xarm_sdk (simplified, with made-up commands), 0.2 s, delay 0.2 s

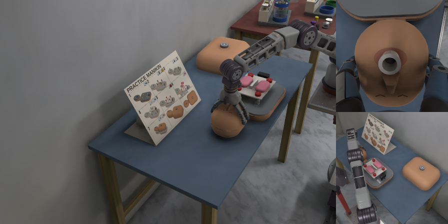R 663 627 92, 2 -10 -99, -100 2 -2, 126, tips 18 -79 143, 18 79 144, -18 79 143, -18 -80 143. Base. Camera 129 1859 1108, 47 -65 -60, -83 -55 -5
arm.set_servo_cartesian([663.1, 627.4, 91.9, -178.8, -5.7, -91.4])
arm.set_gripper_position(850)
arm.move_thumb(18.0, -79.1, 143.3)
arm.move_index(18.4, 78.7, 143.6)
arm.move_middle(-18.4, 78.8, 143.3)
arm.move_ring(-18.4, -80.1, 143.2)
base.move(0.0, 0.0, 0.0)

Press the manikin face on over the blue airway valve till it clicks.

arm.set_servo_cartesian([663.3, 627.5, 72.1, -178.5, -5.9, -91.4])
arm.move_thumb(18.0, -57.3, 149.4)
arm.move_index(18.4, 39.9, 151.4)
arm.move_middle(-18.4, 40.0, 151.2)
arm.move_ring(-18.4, -40.1, 151.1)
base.move(0.0, 0.1, 0.0)
